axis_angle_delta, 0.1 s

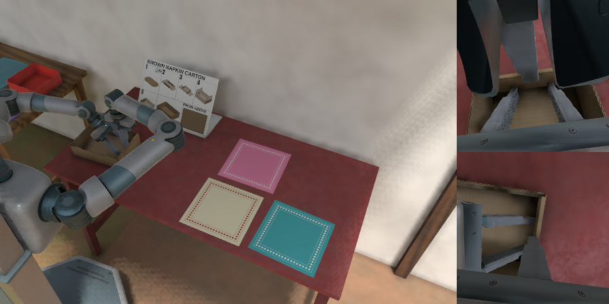R 578 -102 877, 0 -1 -100, -2 -100 1, 0. L 580 -87 826, -1 -64 -77, -100 1 0, 61. Base. Camera -520 -984 2158, 67 23 -70, 34 -94 2

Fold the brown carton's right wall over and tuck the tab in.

right position: 0.0 0.3 -1.0; rotation: 0.99 0.06 0.15 0.7
left position: -0.1 -0.9 0.0; rotation: -1.00 0.00 0.05 0.6
base: 0.0 0.0 0.0
